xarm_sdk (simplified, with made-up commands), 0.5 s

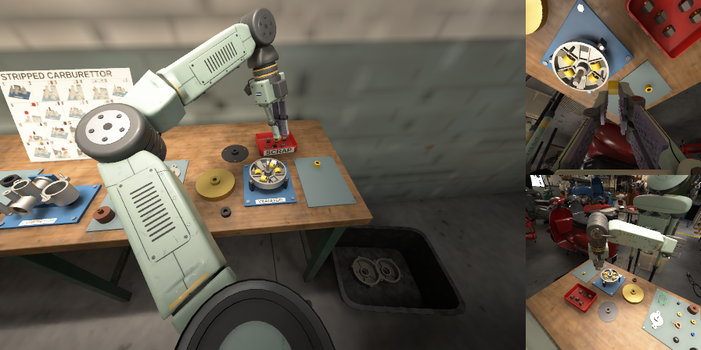R 711 -98 164, -23 -24 -94, 71 -70 1, 14. Base. Head -5 46. Camera 236 -7 482, 69 -6 -72, -9 -100 0
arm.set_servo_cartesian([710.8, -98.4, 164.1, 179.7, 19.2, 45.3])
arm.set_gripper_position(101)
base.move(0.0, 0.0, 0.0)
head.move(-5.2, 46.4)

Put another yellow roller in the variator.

arm.set_servo_cartesian([683.3, -44.0, 102.9, 180.2, 18.8, 30.2])
arm.set_gripper_position(79)
base.move(0.1, -0.1, 0.0)
